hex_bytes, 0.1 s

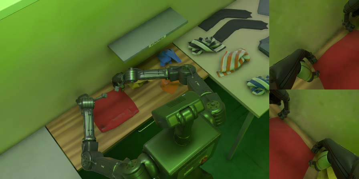R -172 1596 1071, 1 100 -1, -75 1 66, 30, tips 15 25 124, 24 69 126, 6 69 125, -10 40 66, -22 39 60. L -346 1594 945, 0 100 0, 47 0 -88, 30, tips 15 -25 124, 24 -69 126, 6 -69 125, -10 -40 66, -21 -39 60. Base. Camera 2433, -4 83 55, 100 5 0

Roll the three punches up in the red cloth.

8057F7802800800800B1C800800800800800800800800800800800800800800800800800800800800800B19800800800800800800800800800800800800800800800800800800
